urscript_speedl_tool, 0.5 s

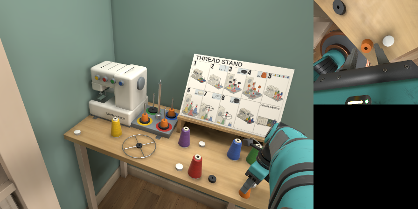R 346 587 447, -18 98 3, 76 12 63, 45. Base. Camera 632, 2 51 86, 100 -4 0

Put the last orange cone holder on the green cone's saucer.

speedl(in_tool([-0.003, 0.001, 0.017, 0.00, 0.00, 0.00]), a=5)
rq_move(151)
set_base([0.000, 0.000, 0.000])
